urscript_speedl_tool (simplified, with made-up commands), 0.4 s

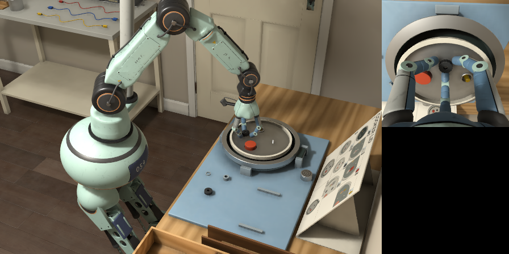R 170 1124 1469, 0 100 0, 81 0 58, 32, tips 0 -24 147, 21 12 147, -21 12 147. Base. Camera 2045, -2 60 80, 100 3 0

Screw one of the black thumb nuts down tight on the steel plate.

speedl(in_tool([0.000, 0.000, 0.000, -0.01, 0.00, -1.94]), a=5)
rq_move(197)
set_thumb([0.000, 0.000, 0.000])
set_index([0.000, 0.000, 0.000])
set_middle([0.000, 0.000, 0.000])
set_base([0.000, 0.000, 0.000])
